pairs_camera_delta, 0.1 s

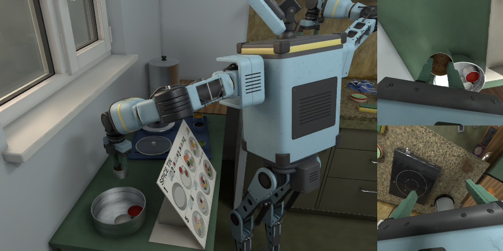R 671 -475 1675, 0 88 48, -87 23 -43, 110. L -270 159 1163, 0 88 47, 80 28 -53, 32. Base. Camera 832, 0 -88 -48

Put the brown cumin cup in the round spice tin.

R: position x=+0 y=+0 z=+0 | L: position x=-6 y=+25 z=-48 rotation rx=+0.0 ry=-0.4 rz=-0.2 grip=+10 | base forward=+0 left=+0 turn_left=+0.0
